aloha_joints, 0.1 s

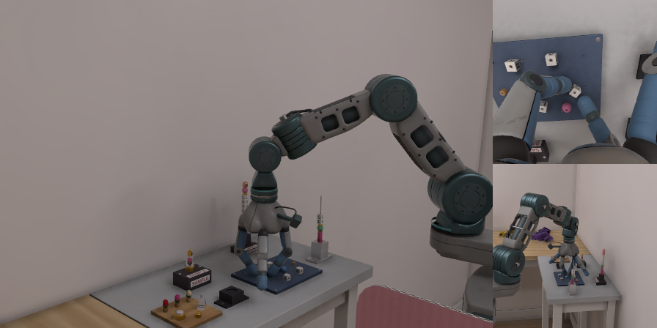R joints -1 -34 32 91 0 58 3, 575 251 29, 0 -1 -100, 84 54 0, 19, tips 0 -19 158, 124 0 138, 0 19 157, -124 0 138. Torso joints 519. Camera -74 1249 521, 56 -80 -21, -82 -57 1
[-0.023, -0.596, 0.551, 1.592, 0.007, 1.004, 0.048, 0.12, 0.000, -0.019, 0.158, 0.124, 0.000, 0.138, 0.000, 0.019, 0.157, -0.124, 0.000, 0.138, 0.519]

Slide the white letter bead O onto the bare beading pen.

[-0.022, -0.598, 0.555, 1.599, 0.006, 0.992, 0.050, 0.12, 0.000, -0.020, 0.158, 0.124, 0.000, 0.138, 0.000, 0.019, 0.157, -0.124, 0.000, 0.138, 0.519]
